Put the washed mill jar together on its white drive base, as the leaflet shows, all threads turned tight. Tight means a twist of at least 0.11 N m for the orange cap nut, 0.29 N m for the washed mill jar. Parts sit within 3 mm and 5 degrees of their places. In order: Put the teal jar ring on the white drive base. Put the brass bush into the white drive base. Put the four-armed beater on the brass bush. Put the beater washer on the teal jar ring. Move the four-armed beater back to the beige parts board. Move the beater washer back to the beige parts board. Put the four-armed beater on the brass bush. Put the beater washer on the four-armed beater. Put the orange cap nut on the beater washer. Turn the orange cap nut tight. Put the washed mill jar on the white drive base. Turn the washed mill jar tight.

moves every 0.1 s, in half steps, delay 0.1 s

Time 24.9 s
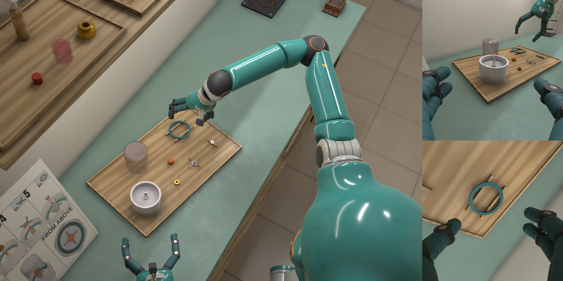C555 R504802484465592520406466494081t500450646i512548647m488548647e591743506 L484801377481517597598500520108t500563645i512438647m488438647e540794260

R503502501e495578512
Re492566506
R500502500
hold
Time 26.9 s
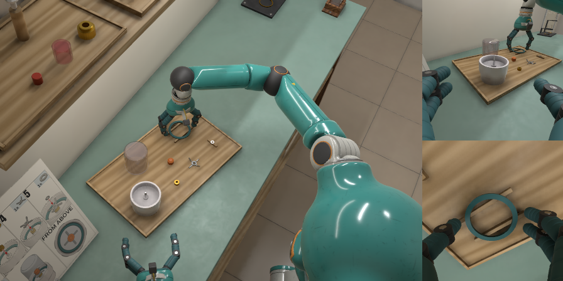C555 R498819486499600502406500466081t500450646i512548647m488548647e570773502 L484801377481517597598500520108t500563645i512438647m488438647e540794260

hold
R500500500
hold
Rt500504500i500496500m500496500
Rt500512500i500489500m500489500
Ri500489500m500489500
Rt500509500i500488500m500488500
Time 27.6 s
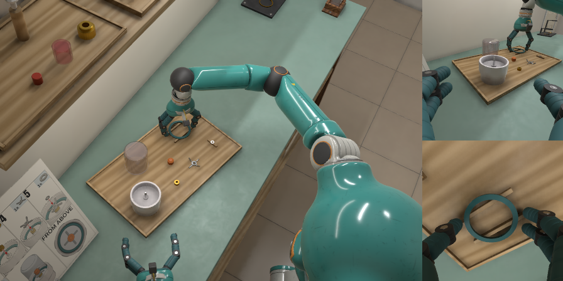C555 R498820486499600502406500466073t500454646i512545647m488545647e571774502 L484801377481517597598500520108t500563645i512438647m488438647e540794260

Rt500499500i500494500m500494500
Rt500502499i500499499m500499499
Rt500508499i500495499m500496499
Rt500510499m500495499
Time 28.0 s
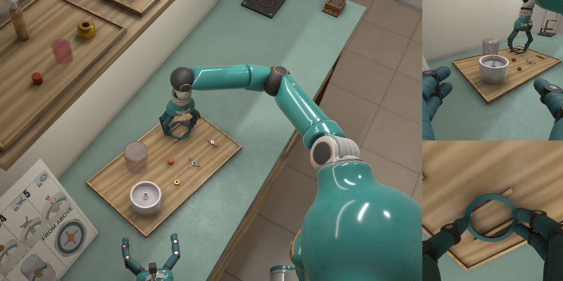C555 R498820486499600502406500466060t500459646i512536647m488536647e570774502 L484801377481517597598500520108t500563645i512438647m488438647e540794260

Rt500509499i500494499m500494499
Rt500509499i500493499m500493499
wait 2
R500498500
R500494500
R500488500
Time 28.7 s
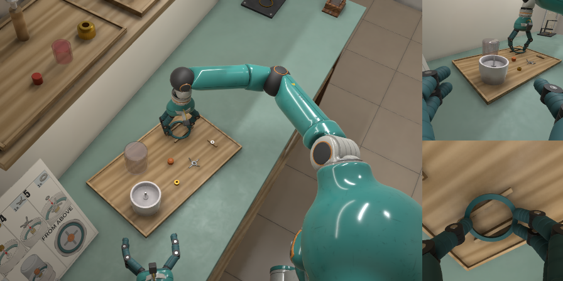C555 R498819486499600502406500466051t500465645i512534646m488534646e570773502 L484801377481517597598500520108t500563645i512438647m488438647e540794260

R500484500
R500488500
hold
hold
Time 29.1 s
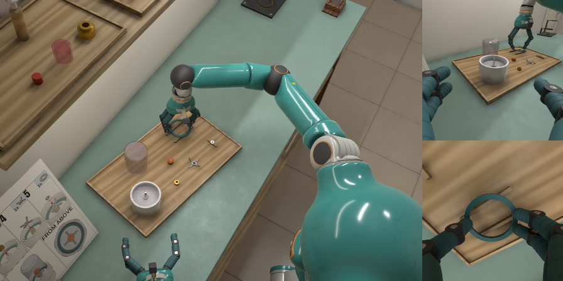C555 R498817486499600502406500467051t500465645i512534646m488534646e570772502 L484801377481517597598500520108t500563645i512438647m488438647e540794260

hold
R497472490e493482499
R491444478e485464497
R483430453500498500500e468452490
R475434430499496498500e454452481
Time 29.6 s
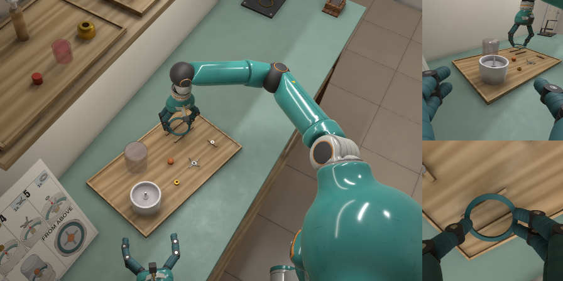C555 R497811484499600502406500466051t500465645i512534646m488534646e569769502 L484801377481517597598500520108t500563645i512438647m488438647e540794260

R471446412499496498500e446460474
R468458402497496499500e440472466
R466470398497494499500e440476461
R465476397498494501500e440480457
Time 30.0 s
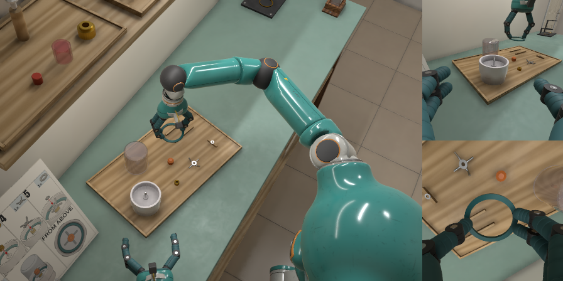C555 R492799466500600502407500464051t500465645i512534646m488534646e558760496 L484801377481517597598500520108t500563645i512438647m488438647e540794260

R464486395497494499500e436484450
R464492395497494499500e435486443
R464498395e437496438
R466502394498496501500e439494433
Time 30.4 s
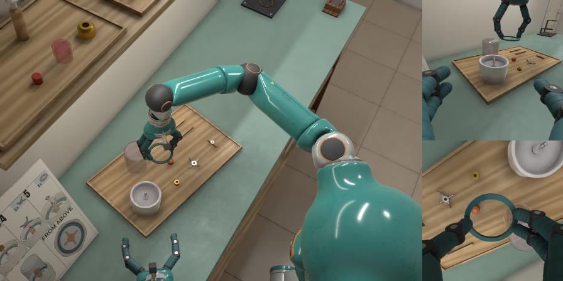C555 R484796444500600501409501460051t500465645i512534646m488534646e544756485 L484801377481517597598500520108t500563645i512438647m488438647e540794260

R465510397e448490434
R468518406500498500500e452498432
R478530430500498500500e469512453
R488536459
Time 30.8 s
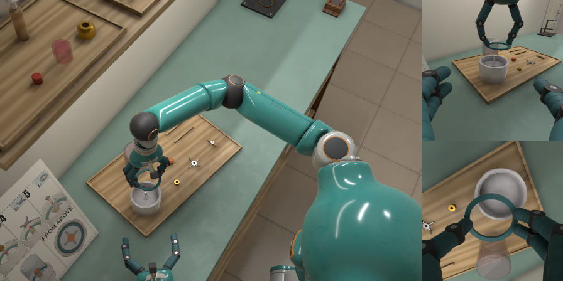C555 R477797422500600501409500458051t500465645i512534646m488534646e532755470 L484801377481517597598500520108t500563645i512438647m488438647e540794260

R495524485
hold
R500502500
hold
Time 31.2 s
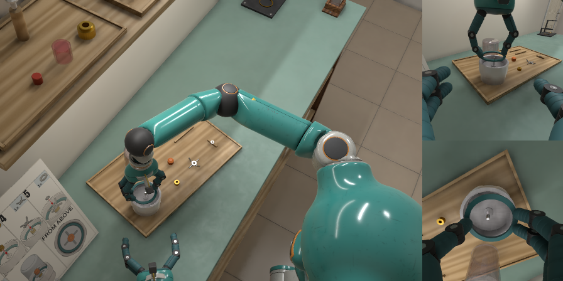C555 R476802417500600501410500457051t500465645i512534646m488534646e530758467 L484801377481517597598500520108t500563645i512438647m488438647e540794260

hold
R505506504
R506512508
R505510506
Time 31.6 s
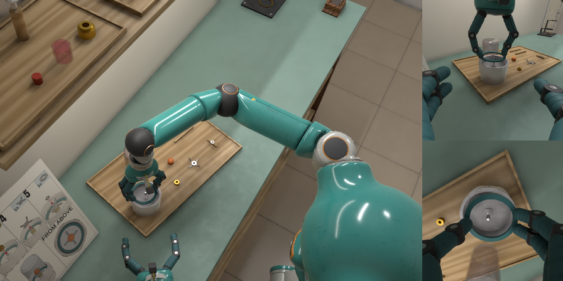C555 R476803417500600501410500457051t500465645i512534646m488534646e531759468 L484801377481517597598500520108t500563645i512438647m488438647e540794260

R501506502
R500506500
R500508500
R500510500
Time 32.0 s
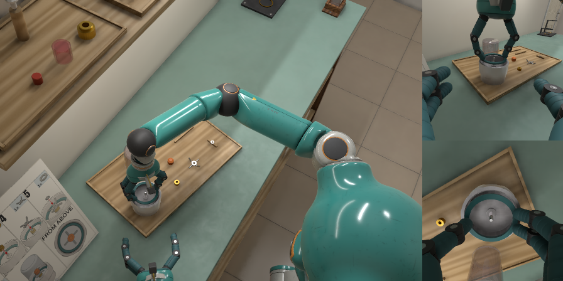C555 R477805418500600501410500457051t500465645i512534646m488534646e531759468 L484801377481517597598500520108t500563645i512438647m488438647e540794260

R500510500
hold
hold
hold
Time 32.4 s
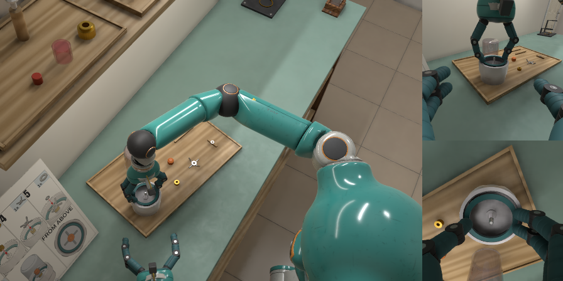C555 R477806418500600501410500457051t500465645i512534646m488534646e531760468 L484801377481517597598500520108t500563645i512438647m488438647e540794260

Rt500506499i500495500m500495500
Rt500500499i500500501m500500501
Rt500494500i500506500m500506500
Rt500492500i500508500m500508500
Rm500510500
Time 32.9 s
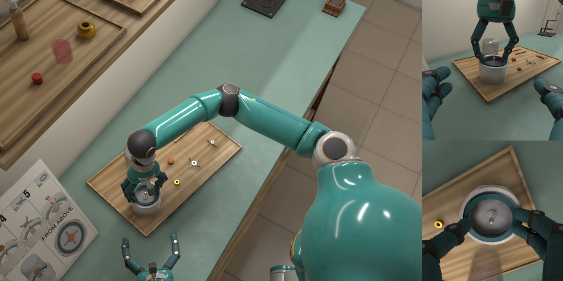C555 R477806418500600501410500457053t500464645i512535647m488534646e531760468 L484801377481517597598500520108t500563645i512438647m488438647e540794260

hold
Ri500502500m500505500
hold
hold
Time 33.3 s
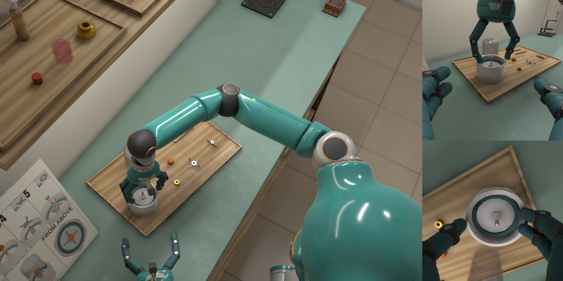C555 R477806418500600501410500457067t500457645i512541647m488542646e531760468 L484801377481517597598500520108t500563645i512438647m488438647e540794260

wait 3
Rm500501500
hold
Rm500500501
hold
hold
R499482498
R499466498
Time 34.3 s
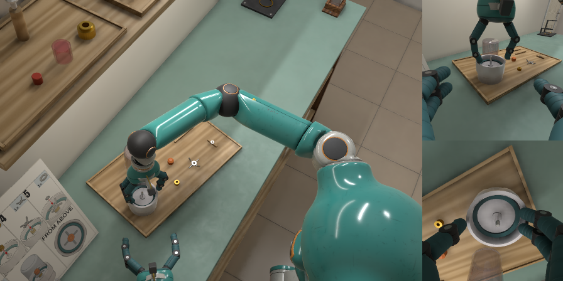C555 R477806418500600501410500457067t500457645i512542647m488542647e531760468 L484801377481517597598500520108t500563645i512438647m488438647e540794260

R500470500
Rm500499499
hold
hold
